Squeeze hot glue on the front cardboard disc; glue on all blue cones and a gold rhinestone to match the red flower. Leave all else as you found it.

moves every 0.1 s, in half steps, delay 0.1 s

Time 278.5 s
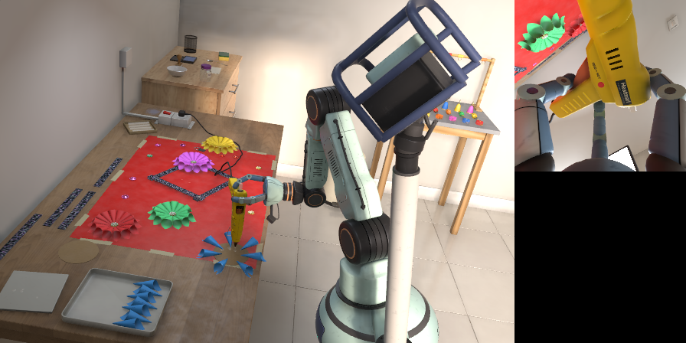C527 R509701601400506494498410457065t500454646i556532648m490503644e564614580

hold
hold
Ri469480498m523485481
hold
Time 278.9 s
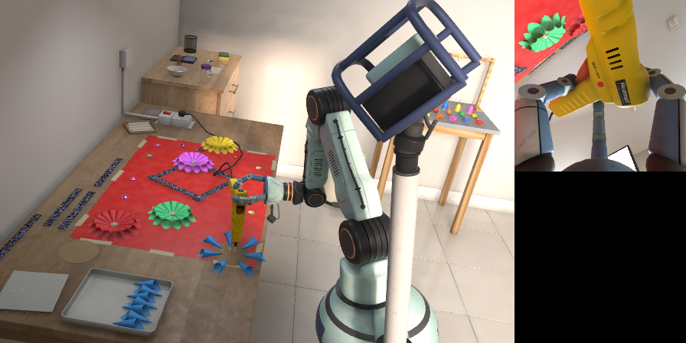C527 R509701601400506494498410457064t500455646i555532648m490503644e564614580

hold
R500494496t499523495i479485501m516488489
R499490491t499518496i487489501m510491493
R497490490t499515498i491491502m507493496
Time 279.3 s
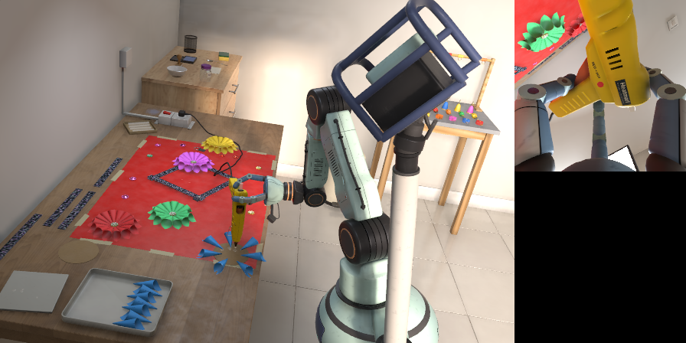C527 R509700600400506494498410457066t500454646i557532648m490504644e564613578

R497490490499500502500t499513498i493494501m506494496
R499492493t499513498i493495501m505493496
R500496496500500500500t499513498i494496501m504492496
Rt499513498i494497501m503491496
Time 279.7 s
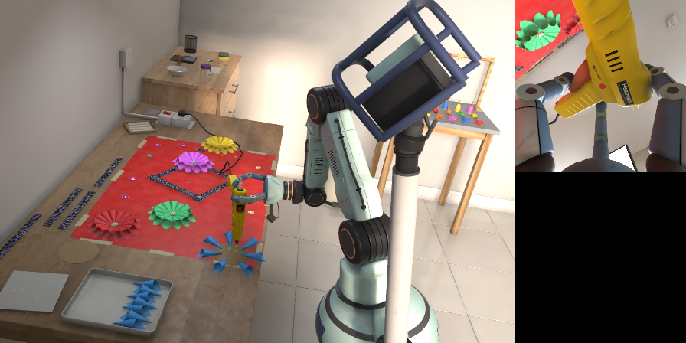C527 R509698598400505494498410457072t500450647i560533647m490508645e564612577

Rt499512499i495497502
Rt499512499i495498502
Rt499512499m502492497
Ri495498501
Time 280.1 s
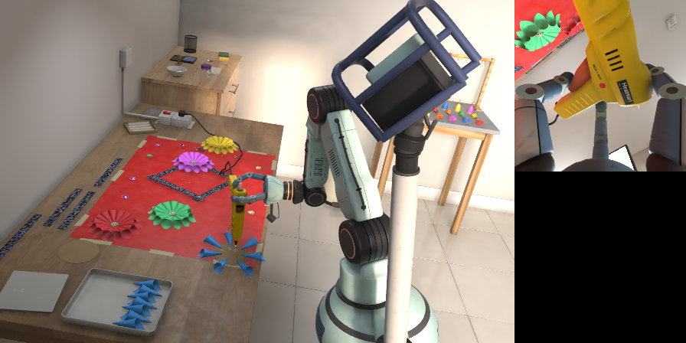C527 R509698598400505494498410457073t500449647i561534648m489508645e564612577

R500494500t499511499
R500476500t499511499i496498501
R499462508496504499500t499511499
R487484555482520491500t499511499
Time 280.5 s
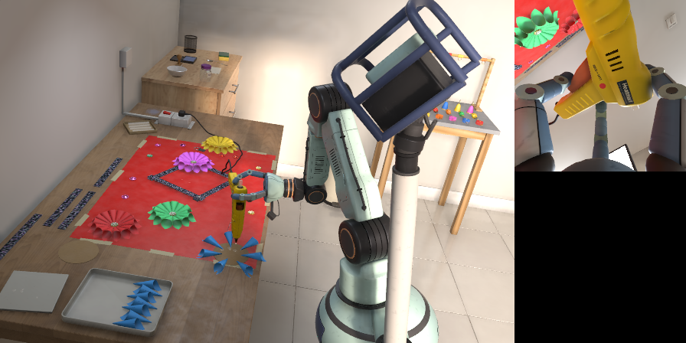C527 R508694599400505495497409458074t500449647i561534647m489508645e565608573

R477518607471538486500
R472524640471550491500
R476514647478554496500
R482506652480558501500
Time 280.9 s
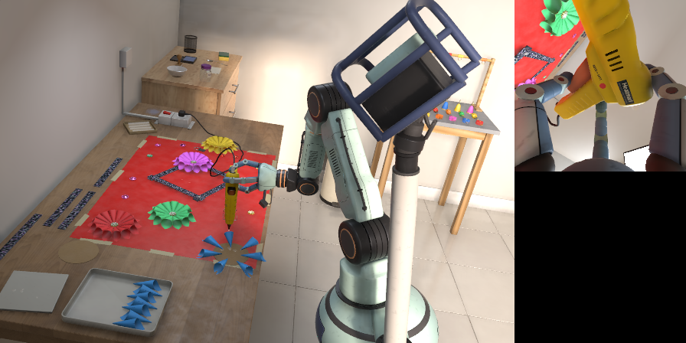C527 R503697627404514525481404479074t500449647i561534647m489508645e563610574

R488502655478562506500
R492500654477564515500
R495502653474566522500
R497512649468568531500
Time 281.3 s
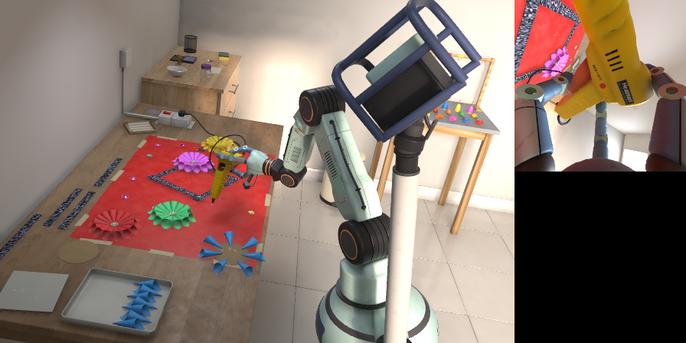C527 R502698662423512563487401504074t500449647i561534647m489509645e557615577

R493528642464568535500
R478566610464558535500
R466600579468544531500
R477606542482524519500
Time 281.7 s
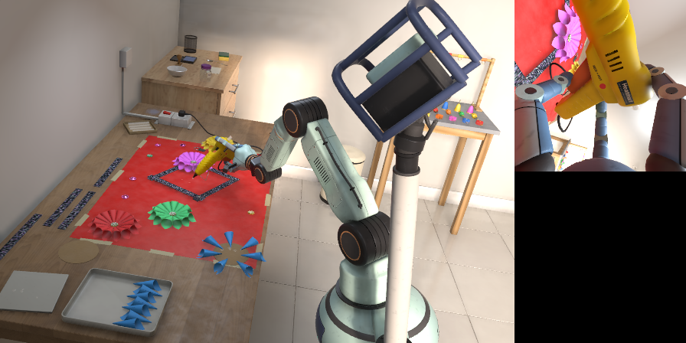C527 R499712688452516586519406528074t500449647i561534648m489509645e547631585

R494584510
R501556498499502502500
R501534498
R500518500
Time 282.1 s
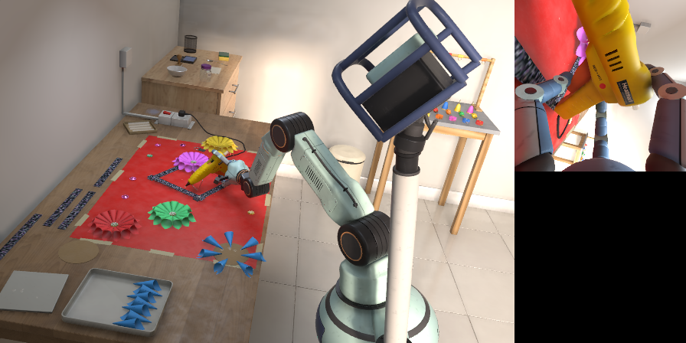C527 R498725689454516588522407529074t500449647i561534648m489509645e543641589

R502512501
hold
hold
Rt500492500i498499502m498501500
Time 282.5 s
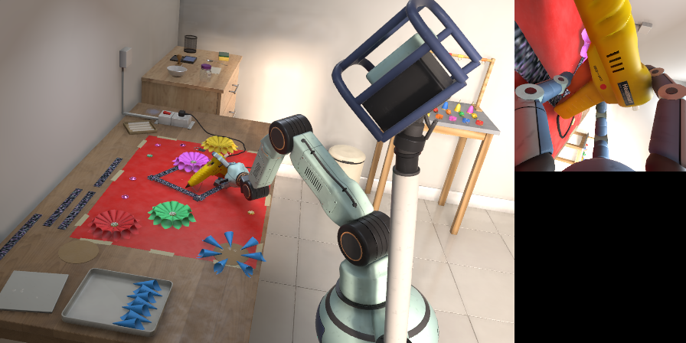C527 R498726689454516588523407529074t500449647i560535648m488509645e543643590

Ri506503499
Rt500491499i506503498m497501499
Rt500492499i506503498m497501500
Rt500498500i506503498m497500500
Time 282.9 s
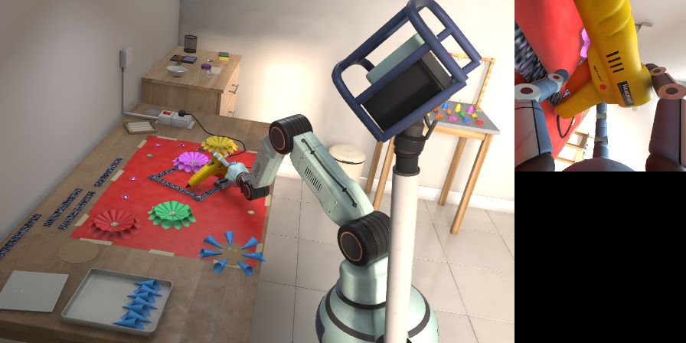C527 R498726689454516587522407529087t500439646i565538647m486510645e543643590

Rt500502500i503502499m497501499
Ri503502499m497501500
Rt500503500i503502499m496501500
Ri503502499m495502502
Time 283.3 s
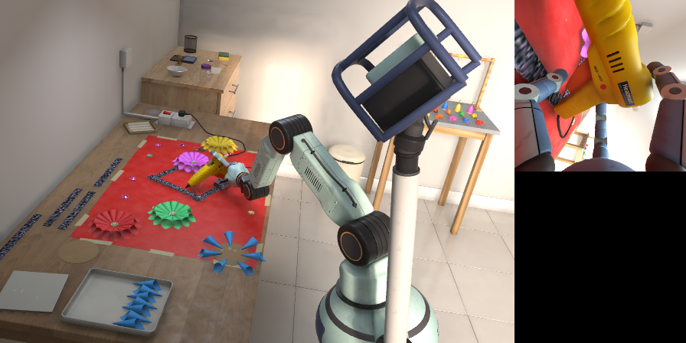C527 R498726689454516587522407529091t500440646i569540645m482511644e543643590

Ri503502499m495502502
Rt500501500i503502499m495502501
Ri503502499m496502501
R501500498i503502499m496502500
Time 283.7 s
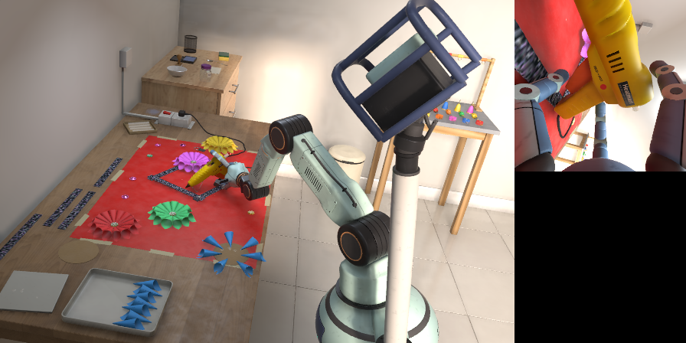C527 R498726689454516587522407529097t500441646i573542644m477513646e543643590

R503500493i503502499m496502500
R507500483i503501499m496502500
R517498468i503501499
R525494454i503501499
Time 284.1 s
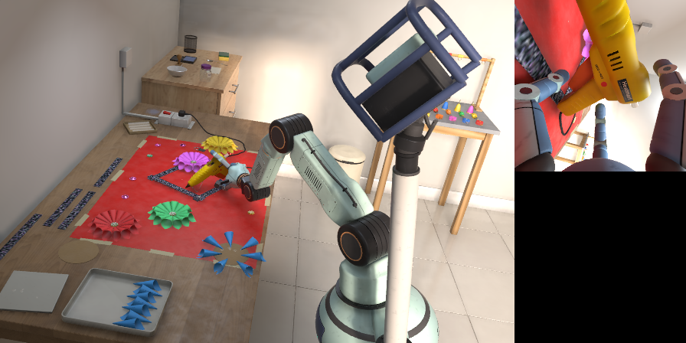C527 R500726685454516587522407529102t500442646i576544643m473516646e543640589

R529486443
R530480441i503502498
R519486462
R507496488
